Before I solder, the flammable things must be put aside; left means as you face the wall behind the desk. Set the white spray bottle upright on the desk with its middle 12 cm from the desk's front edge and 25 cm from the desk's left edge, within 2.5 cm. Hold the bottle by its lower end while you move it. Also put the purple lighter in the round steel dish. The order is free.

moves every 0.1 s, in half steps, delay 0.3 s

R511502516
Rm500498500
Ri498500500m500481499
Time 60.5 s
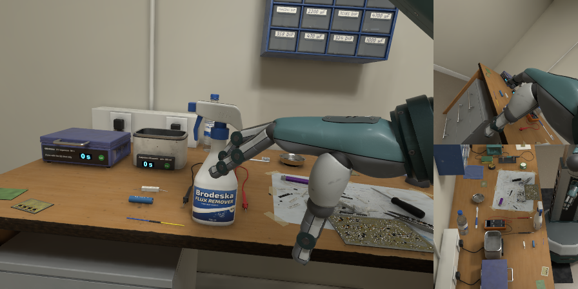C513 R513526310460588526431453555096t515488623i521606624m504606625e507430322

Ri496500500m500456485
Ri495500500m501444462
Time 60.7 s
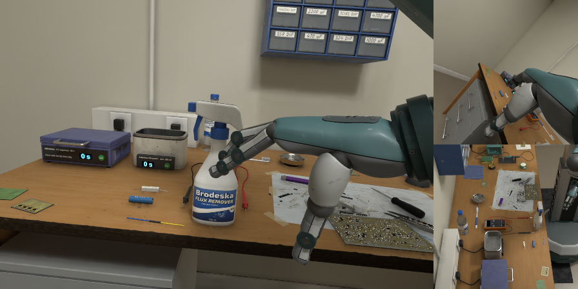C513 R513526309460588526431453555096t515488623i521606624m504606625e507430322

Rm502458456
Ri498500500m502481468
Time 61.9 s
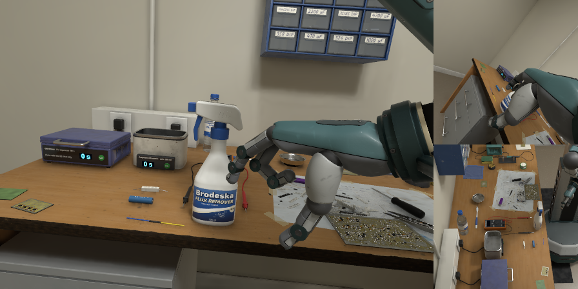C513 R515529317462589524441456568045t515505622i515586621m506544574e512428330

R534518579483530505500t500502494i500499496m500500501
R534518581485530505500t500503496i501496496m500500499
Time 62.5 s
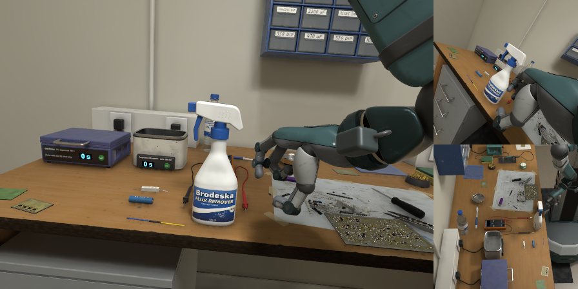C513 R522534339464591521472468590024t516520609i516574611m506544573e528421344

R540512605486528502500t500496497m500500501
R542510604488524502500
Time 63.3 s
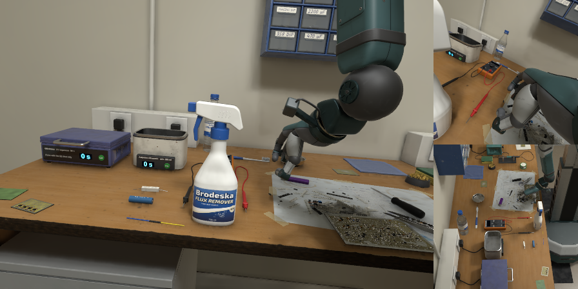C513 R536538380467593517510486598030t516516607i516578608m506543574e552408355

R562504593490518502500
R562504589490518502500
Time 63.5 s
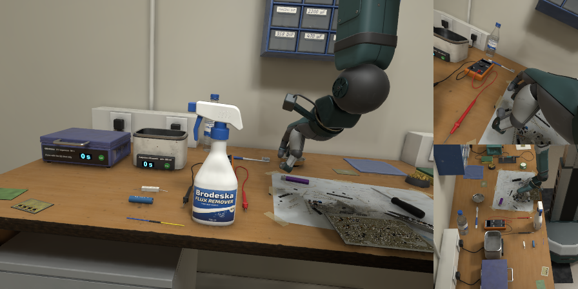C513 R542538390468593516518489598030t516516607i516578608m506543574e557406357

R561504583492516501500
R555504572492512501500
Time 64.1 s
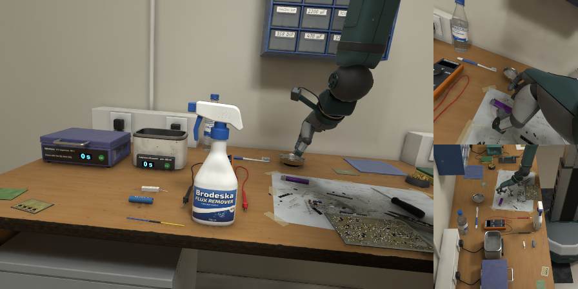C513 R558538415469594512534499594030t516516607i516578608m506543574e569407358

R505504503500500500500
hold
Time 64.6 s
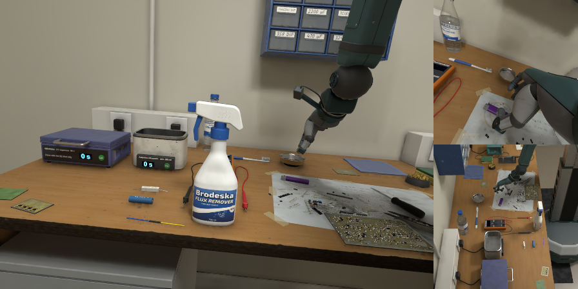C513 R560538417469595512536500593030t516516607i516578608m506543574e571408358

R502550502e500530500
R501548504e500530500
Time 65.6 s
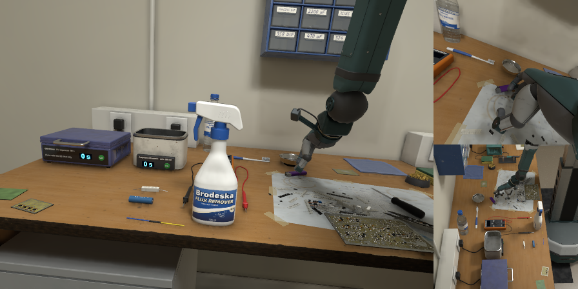C513 R560550417470595512536500593030t516516607i516578608m506543574e571420358

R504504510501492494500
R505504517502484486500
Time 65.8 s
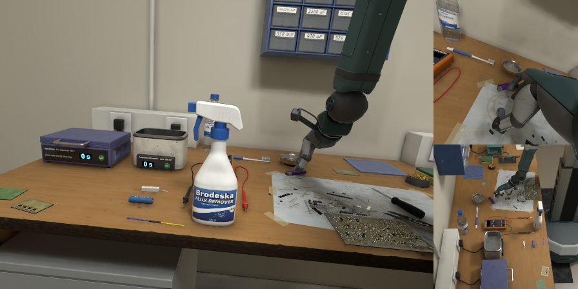C513 R560551417470595512536500593030t516516607i516578608m506543574e571420358

R506504523501478482500
R506504525502474477500
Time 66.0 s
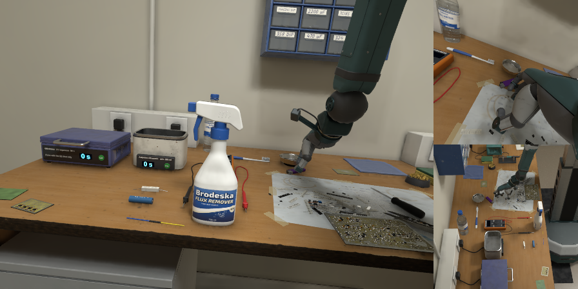C513 R560551417470595511535500594030t516516607i516578608m506543574e571420358

R507504527502472475500
R507504527502472475500
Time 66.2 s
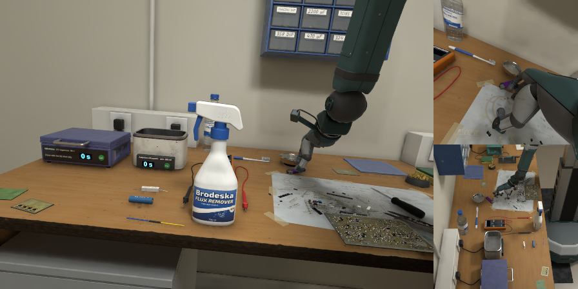C513 R561550419475596510528497596030t516516607i516578608m506543574e571421358

R507502529502470475500
R509504527502470475500
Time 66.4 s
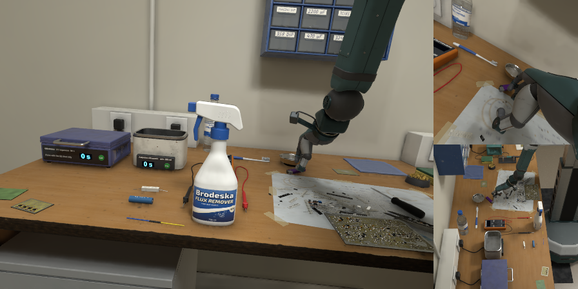C513 R562550422483598509518494598030t516516607i516578608m506543574e571421358

R509504527502472475500
R507504527502472475500
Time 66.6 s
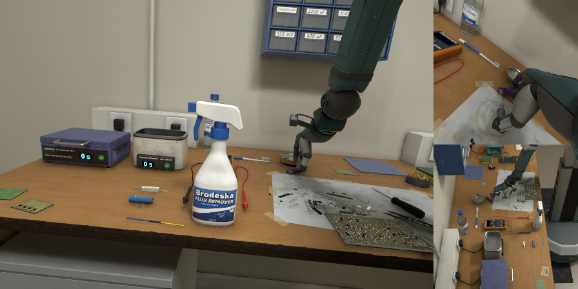C513 R563550424491599508506492599030t516516607i516578608m506543574e571422358

R507504527504472475500
R506504525504472475500
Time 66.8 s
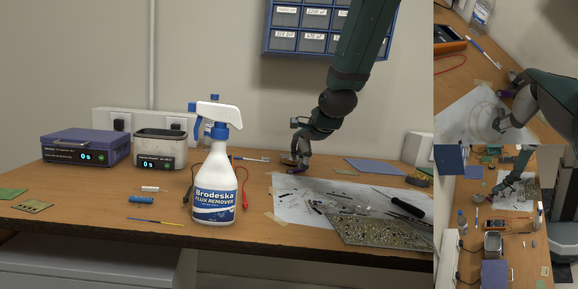C513 R564550427500600508495492600030t516516607i516578608m506543574e571423358

R506504525502472475500
R507504527502472475500
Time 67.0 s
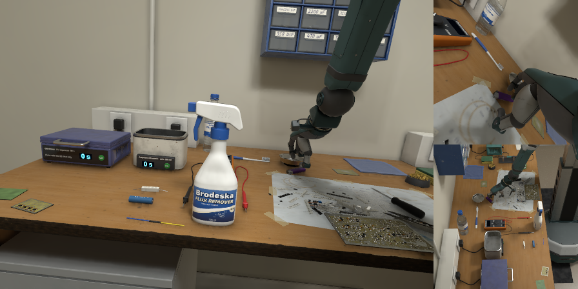C513 R564550430509599510483492598030t516516607i516578608m506543574e570424358

R508506525502474475500
R508506523502476477500
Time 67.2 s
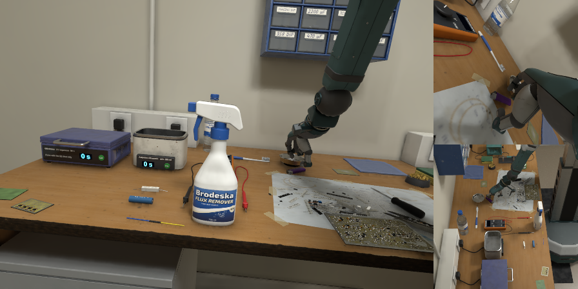C513 R565550432517598513472493596030t516516607i516578608m506543574e570426358

R505506519501480482500
R505504515502484486500
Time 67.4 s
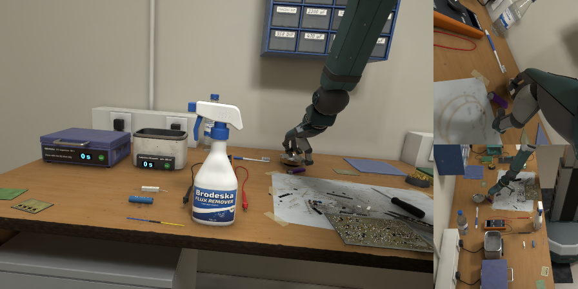C513 R566550434525596515462495592030t516516607i516578608m506543574e570427358

R504506510
hold
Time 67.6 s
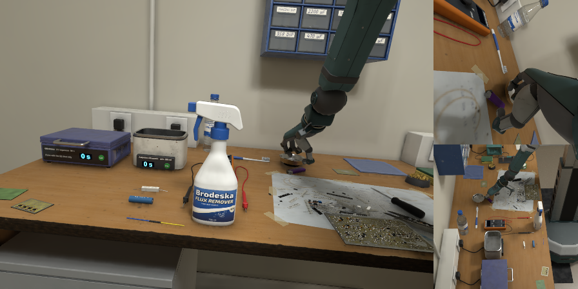C513 R567550437531593519453498588030t516516607i516578608m506543574e570428358

hold
hold
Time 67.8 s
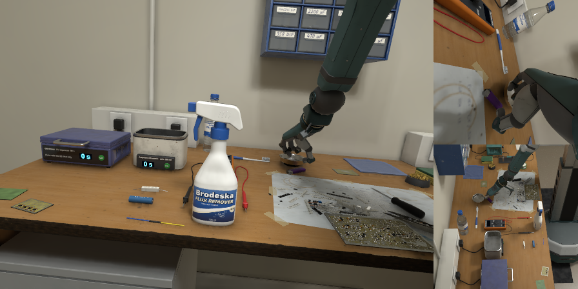C513 R568550438534592521449500586030t516516607i516578608m506543574e570429358

hold
hold
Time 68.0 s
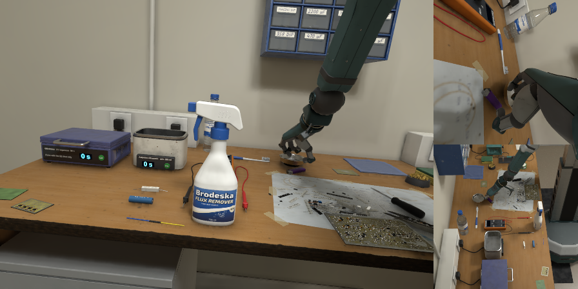C513 R568550438534592521449500586030t516516607i516578608m506543574e570429358

R503508508
R504510510
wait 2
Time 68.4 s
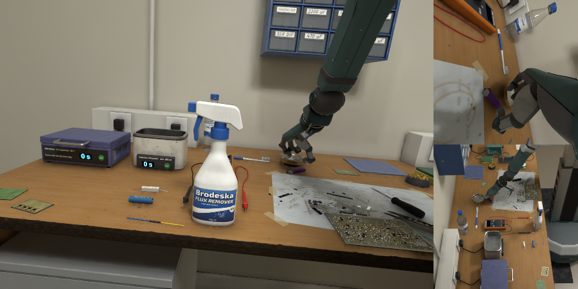C513 R568550438534592521449500586030t516516607i516578608m506543574e570429358

hold
R502528510t501505499i501495500
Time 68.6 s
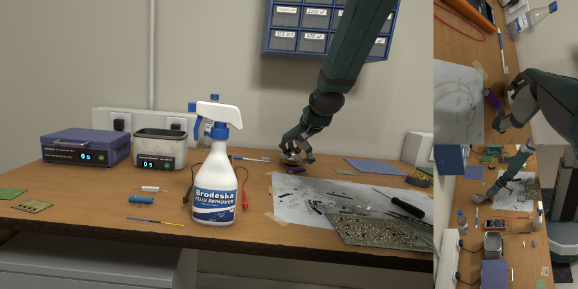C513 R568551438534592521449500586030t516516607i516578608m506543574e570430358

R504550513
R504554513i501495500
R502542512t500504500i500495500
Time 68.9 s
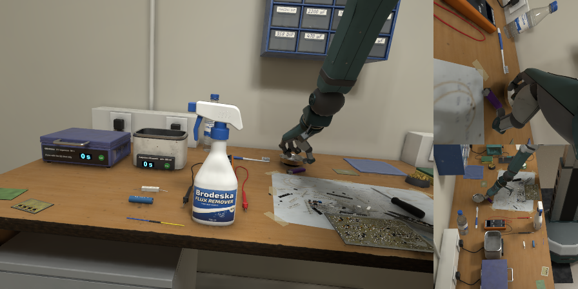C513 R568551438534592521449500586030t516516607i516578608m506543574e570432358

R501526508i500495500
Rt500502500i500495500
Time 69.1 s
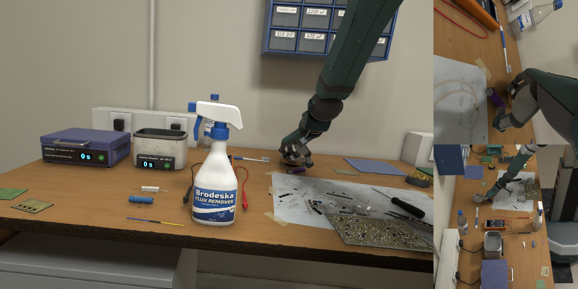C513 R568557439534592520449500586024t516520606i517574608m506543574e570439357

Rt501501500i501495500
Rt501503500i501495500
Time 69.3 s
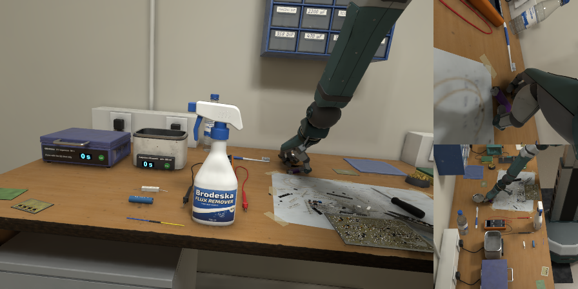C513 R568560440534592520449500586021t516521606i517571608m506543574e570442356

Rt501503500i501495500
Rt500504500i500495500
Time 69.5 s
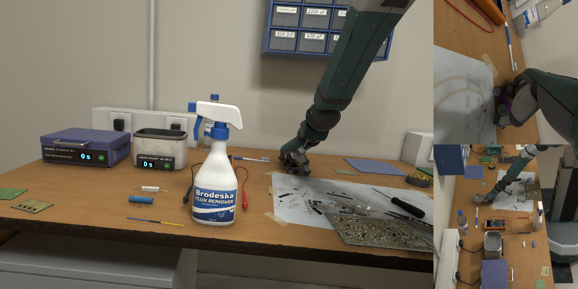C513 R568560440534592521449500586018t516523606i517568608m506543574e570442356

Rt500504500i500495500
Rt500504500i500495500
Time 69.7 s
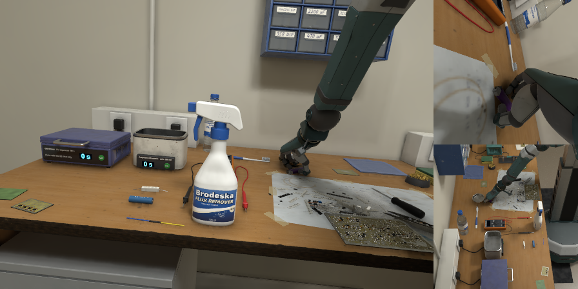C513 R568560440534592521449500586015t517524606i518565608m506543574e570442356

Rt500504500i500495500
Rt500500499i500498499
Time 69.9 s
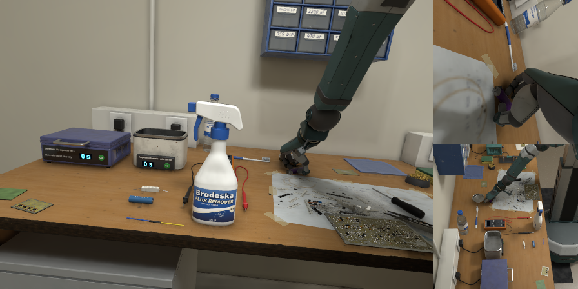C513 R568560440534592521449500586011t517526606i518562608m506543574e570442356

Rt500503498i501496497m500500498
Rt501506497i502493495m500500497
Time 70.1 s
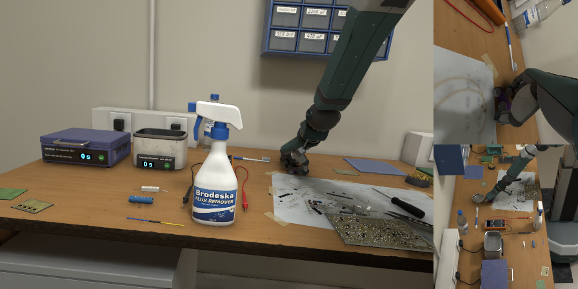C513 R568560440534592521449500586009t517528607i518561609m506543574e570442357

Rm500500497
R501504506m500500497
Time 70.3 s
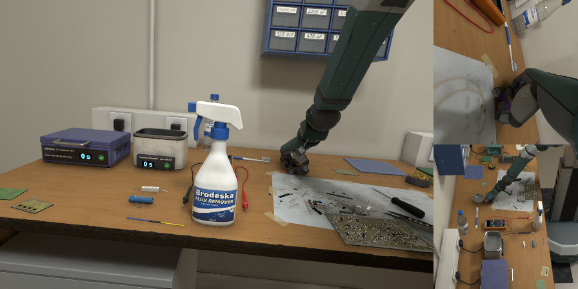C513 R568560440534592521449500586009t517528607i518560609m506543574e570442357

R501482508m500500497
R502456514m500500497
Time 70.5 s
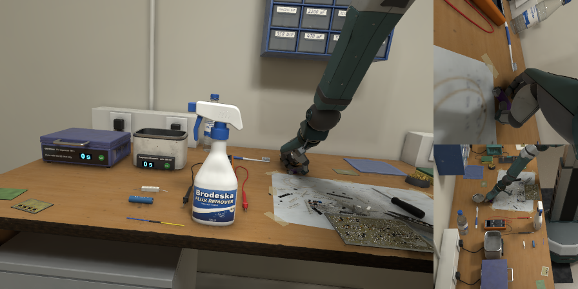C513 R568560440534592521449500586008t518529606i518561608m506544572e570442357

R506442521t499503497i500493496m500500497
R506446525t499501498i500495497m500500497
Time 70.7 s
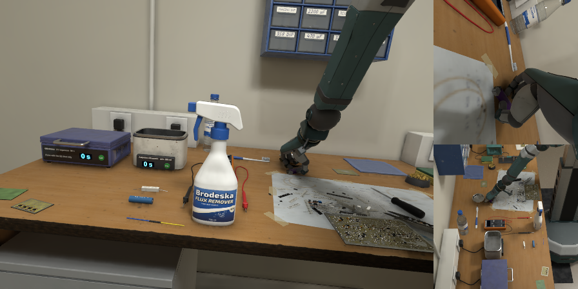C513 R568560440534592521449500586008t518530607i519561608m506544570e570440357

R503470520t499500498i500496498m500500497
Rm500501498
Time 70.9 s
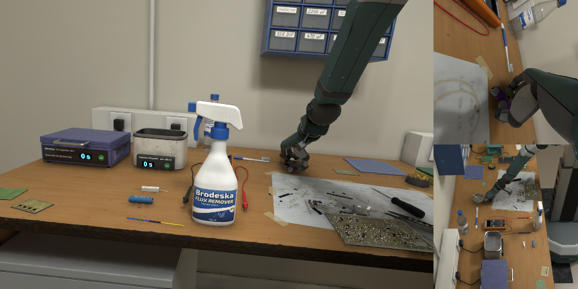C513 R568553441534592521449500586008t518530607i519561608m506544568e571434358

R503504506
R503504506500500500500
